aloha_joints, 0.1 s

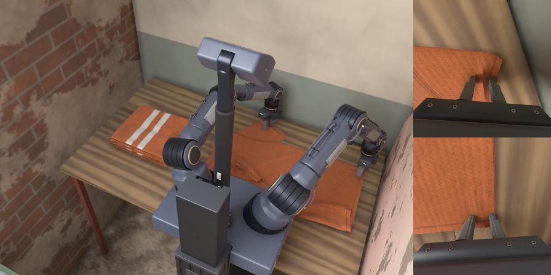R joints 10 63 -30 65 10 48 62, 562 -417 14, 0 -1 -100, 100 0 0, 30. L joints -3 85 26 38 -49 69 -94, 655 52 14, 0 -1 -100, 84 -54 1, 29. Torso joints 585. Base. Camera -728 -302 1340, 63 32 -71, 45 -89 0
[-0.050, 1.488, 0.445, 0.658, -0.860, 1.205, -1.635, 0.26, 0.169, 1.091, -0.520, 1.129, 0.171, 0.844, 1.074, 0.27, 0.585, 0.000, 0.000, 0.000]

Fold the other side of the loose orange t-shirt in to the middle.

[-0.045, 1.484, 0.443, 0.674, -0.860, 1.199, -1.629, 0.22, 0.170, 1.092, -0.519, 1.137, 0.171, 0.836, 1.072, 0.22, 0.585, 0.000, 0.000, 0.000]
